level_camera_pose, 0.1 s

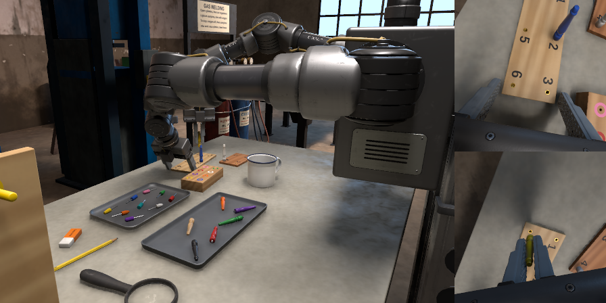R -101 337 1242, 0 100 0, 98 0 17, 11. L -147 380 1065, 21 85 49, 92 0 -39, 82. Base. Camera 397, 0 29 96, 100 0 0
R475584561500600500598500517011 L463595516521585549592500461082 B500500500

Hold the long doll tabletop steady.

R475584561500600500599500517009 L463595516521585549592500461071
